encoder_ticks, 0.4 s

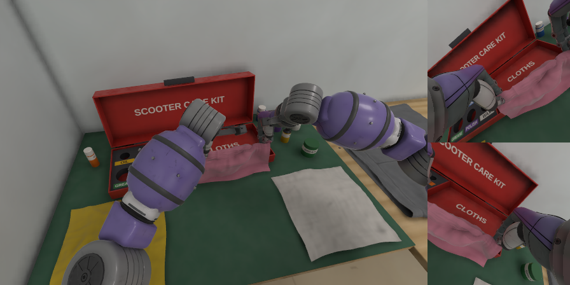R joints 134 29 -79 86 -118 87 -119, 657 -88 105, -1 0 -100, 100 -9 -1, 0, tips 12 49 120, 20 51 124, 4 54 124, -12 49 122. L joints 123 30 -63 87 57 -89 44, 659 106 106, 0 0 -100, -100 8 0, 0, tips 17 -39 123, 22 -50 126, 5 -53 126, -13 -47 122. Torso joints 244. Base. Camera 239 211 550, 70 -23 -68, -31 -95 0
3569,2374,1144,3031,710,3033,690,0,12,49,120,20,51,124,4,54,124,-12,49,122,3447,2393,1333,3039,2700,1036,2549,0,17,-39,123,22,-50,126,5,-53,126,-13,-47,122,244,0,0,2048

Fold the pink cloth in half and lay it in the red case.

3553,2348,1135,2957,695,2991,654,0,20,79,101,20,31,113,5,42,119,-12,50,122,3437,2361,1325,2959,2680,1080,2511,0,21,-77,101,17,-22,110,5,-40,118,-13,-46,122,244,0,0,2048
